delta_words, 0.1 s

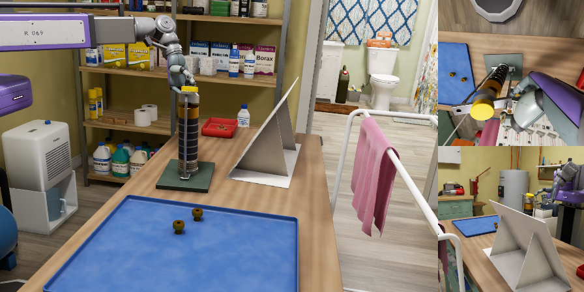R -74 245 1148, 64 29 -71, -17 96 24, 18, tips 15 21 122, 15 73 123, 7 36 86, -9 32 79, -18 32 70. Base. Camera 503, 2 34 94, 100 -5 0

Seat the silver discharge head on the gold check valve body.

R right 0 close 5t500506500i500497500m500500500r500500500l501500500 B500500500
